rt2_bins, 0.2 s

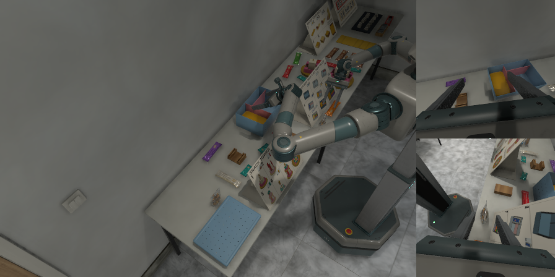R 454 -62 171, -21 58 -79, 94 34 0, 60. L 627 388 374, 74 10 -66, 17 -98 4, 128. Base. Camera -259 1303 1560, 56 -33 -76, -60 -79 -10

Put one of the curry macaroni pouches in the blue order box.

0 128 128 128 128 128 129 135 127 129 131 129 127 127 1 128 128 128
